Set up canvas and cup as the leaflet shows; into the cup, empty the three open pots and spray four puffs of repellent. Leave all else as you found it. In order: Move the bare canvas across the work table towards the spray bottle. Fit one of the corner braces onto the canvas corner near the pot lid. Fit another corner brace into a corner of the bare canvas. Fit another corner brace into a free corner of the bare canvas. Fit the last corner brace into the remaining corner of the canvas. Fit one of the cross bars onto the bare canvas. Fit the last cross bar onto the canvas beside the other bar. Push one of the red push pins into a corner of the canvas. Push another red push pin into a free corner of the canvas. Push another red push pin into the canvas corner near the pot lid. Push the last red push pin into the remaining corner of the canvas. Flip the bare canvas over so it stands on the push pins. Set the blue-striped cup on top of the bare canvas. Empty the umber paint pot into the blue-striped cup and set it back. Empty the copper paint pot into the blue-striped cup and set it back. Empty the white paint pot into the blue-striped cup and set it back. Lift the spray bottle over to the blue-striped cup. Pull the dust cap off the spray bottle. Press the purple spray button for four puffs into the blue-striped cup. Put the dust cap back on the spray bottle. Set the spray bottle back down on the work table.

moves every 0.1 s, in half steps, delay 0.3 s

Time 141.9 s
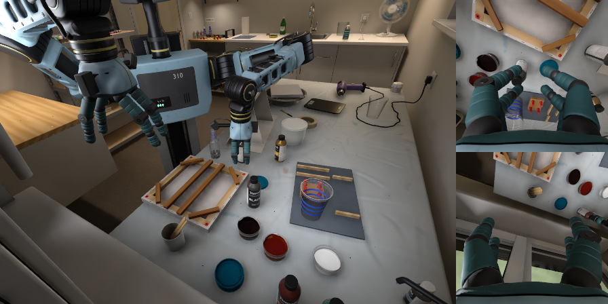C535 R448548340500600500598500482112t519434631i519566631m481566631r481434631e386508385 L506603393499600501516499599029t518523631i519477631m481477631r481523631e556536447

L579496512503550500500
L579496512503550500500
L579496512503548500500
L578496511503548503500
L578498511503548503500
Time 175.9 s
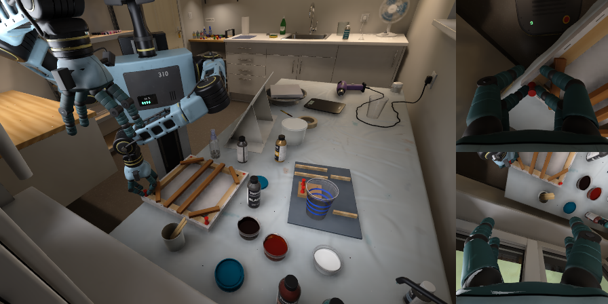C535 R433548350500600500598500482112t519434631i519566631m481566631r481434631e372508394 L414639398498600507597500525022t518520632i519481631m481489629r481511629e484558415

L501500501m500494503r500506503
Lm500498504r500503504
Lm500501504r500499503
Lr500498502
hold
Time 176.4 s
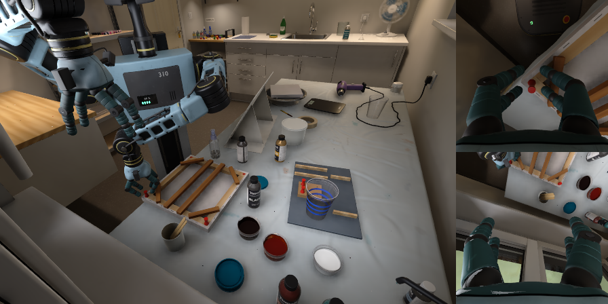C535 R433548350500600500598500482112t519434631i519566631m481566631r481434631e372508394 L414639398498600506597500525022t518520632i519481631m481476628r481524628e484558415

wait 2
L501478501t500498499i500502499m500502499r500498499
L501454501t500494498i500508498m500508498r500492498
L511422500500502500500t500498500i500502500m500502500r500498500
L527406499500504500500t500495498i500507498m500507498r500492498e535450505
L557406495500512500500t500503501i500496501m500499501r500501501e561448511
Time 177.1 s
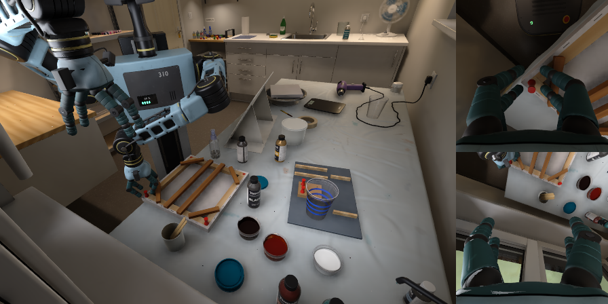C535 R433548350500600500598500482112t519434631i519566631m481566631r481434631e372508394 L414638398498600506597500525022t518519631i519481631m481477631r481523631e484558415

L585418493500518500500e582454518
L608434490501524499500e594464525
L619444490501524499500i500497501m500499501e600468534
L625454493501524499500
L626460497501522499500
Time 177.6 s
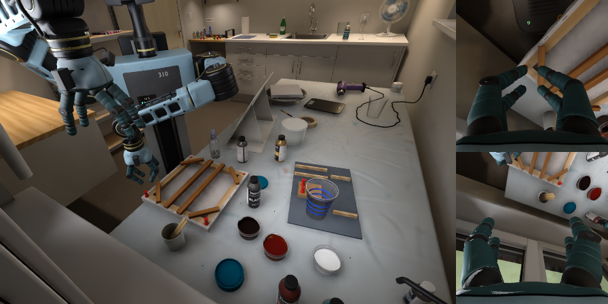C535 R433548350500600500598500482112t519434631i519566631m481566631r481434631e372508394 L421621397498600506598501520017t518517631i519484630m481482630r481518630e493549416

L629470506501520499500
L629480511501518499500
L631488517503516497500e593494569
L631494520503514497500e585496573
L630496521503514497500e580498579
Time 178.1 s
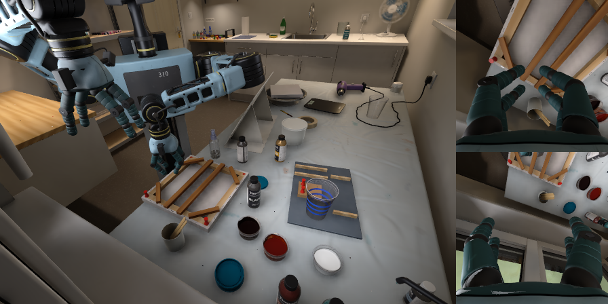C535 R433548350500600500598500482112t519434631i519566631m481566631r481434631e372508394 L446612395499600506600501504021t518519631i519481631m481481631r481519631e515544425

L630496521501514499500e573502583
L630496521501514499500
L631496523501514499500
L631496523501514499500
L630498521503514497500
